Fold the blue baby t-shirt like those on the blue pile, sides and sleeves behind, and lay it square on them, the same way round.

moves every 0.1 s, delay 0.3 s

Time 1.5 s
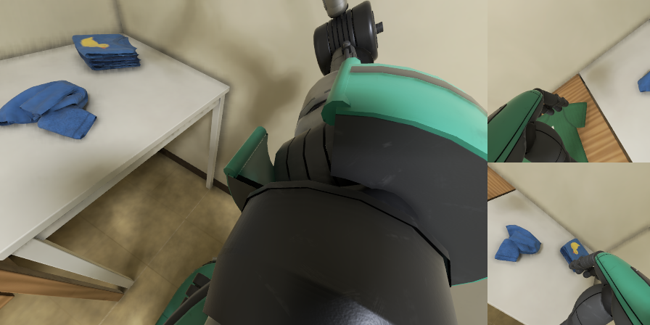C551 R471515359500600501412499547096t515488623i521606624m504606625r487607622l472604602e555523346 L383529282500600500588500453096t515512623i521394624m504394625r487393622l472396602e410519193 E437546

R492508503500496500500 L499505509500506500500
R483517506500493500500 L497510518500512500500
R477522509500491500500 L496513522500515500500
R477521509500491500500 L496513522500515500500
R478520508500491500500 L497512522500515500500
R479520507500491501500 L497512522500515500500
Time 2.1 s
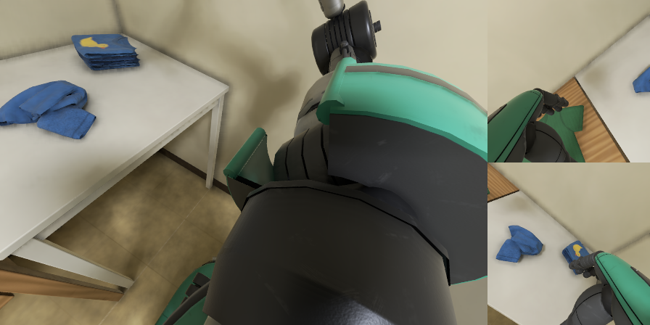C551 R466519361500600501409500541096t515488623i521606624m504606625r487607622l472604602e554523347 L382531286500600500583500444096t515512623i521394624m504394625r487393622l472396602e410521196 E437546

R479521508500491501500 L497512522501515500500
R479521508500491500500 L497512522501515500500
R478520508500491500500 L497512521501515500500
R478520508500491500500 L497513521500515500500
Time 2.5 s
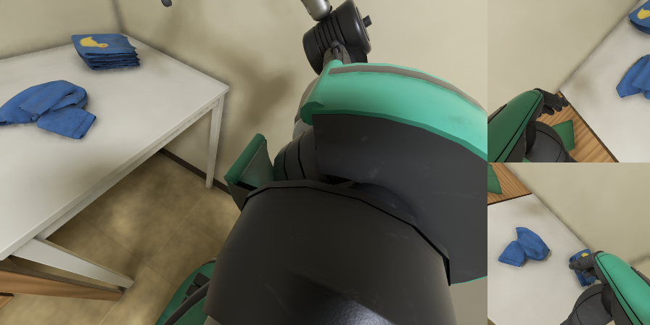C551 R456529365500600500404500527096t515488623i521606624m504606625r487607622l472604602e550524348 L381537297500600500566500425096t515512623i521394624m504394625r487393622l472396602e412523202 E437546

R479521508500491500500 L497512522500515500500
R479521508500491501500 L497512522501515500500
R479520508500491501500 L497512522501514500500
R479520507500491501500 L496512522500514500500
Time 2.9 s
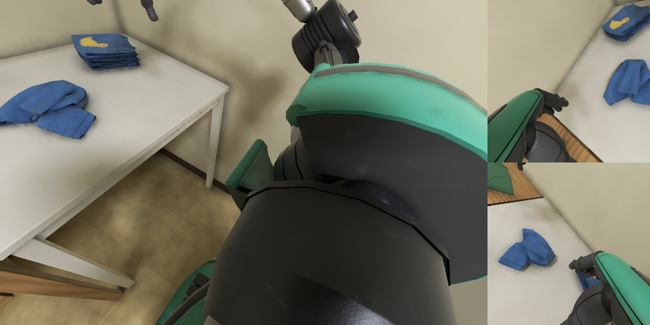C551 R448537368501600500401501516096t515488623i521606624m504606625r487607622l472604602e544525349 L380542305500600499551499414096t515512623i521394624m504394625r487393622l472396602e415525210 E437546

R479520507500491500500e483500501 L497511522500515500500
R480519508500492500500e481499501 L498511520500514501500
R487512505500495500500 L499507513501509501500
R496505501500498500500
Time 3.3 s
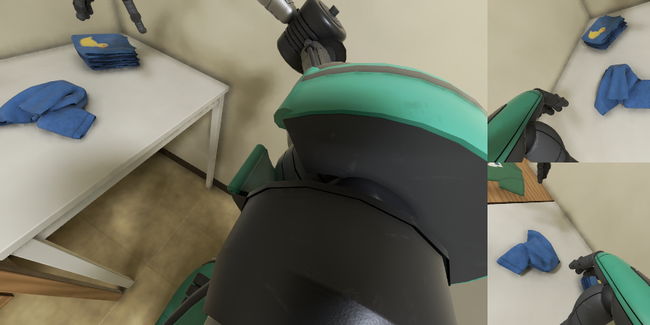C551 R439545371500600500400500503096t515488623i521606624m504606625r487607622l472604602e537525350 L378547314501600499532499405096t515512623i521394624m504394625r487393622l472396602e422524222 E437546

R500499499
L499499498
hold
hold
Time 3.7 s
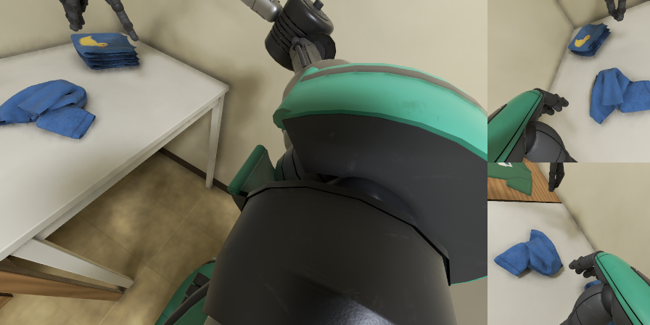C551 R435550373501600500400501496096t515488623i521606624m504606625r487607622l472604602e534525350 L378549318500600500521500402096t515512623i521394624m504394625r487393622l472396602e427521227 E437546

R500500499
R500499498 L500499498 B501498500
R501499496 L501499495e491501491 B502497500
R502500495 L501500494e488503487 B503496500
